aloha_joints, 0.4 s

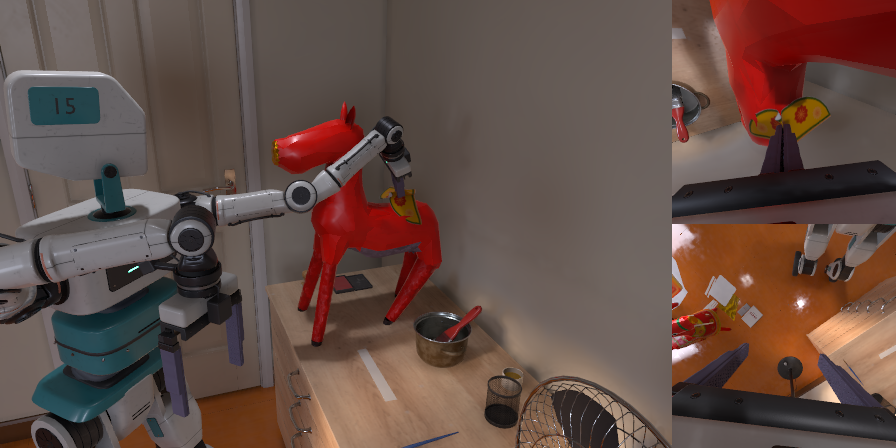R joints 129 34 -114 74 -60 98 -145, 516 -241 422, 0 0 -100, 0 100 0, 128. L joints 93 33 22 36 -52 -101 -13, 467 739 435, -5 53 -85, -70 59 41, 2. Torso joints 363. Camera 1031 -807 980, -42 83 -37, 89 45 -1
[1.615, 0.572, 0.381, 0.633, -0.900, -1.756, -0.235, 0.01, 2.244, 0.590, -1.992, 1.288, -1.043, 1.712, -2.524, 1.00, 0.363]

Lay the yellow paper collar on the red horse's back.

[1.532, 0.571, 0.421, 0.710, -0.868, -1.762, -0.250, 0.02, 2.244, 0.590, -1.992, 1.288, -1.043, 1.712, -2.524, 1.00, 0.363]
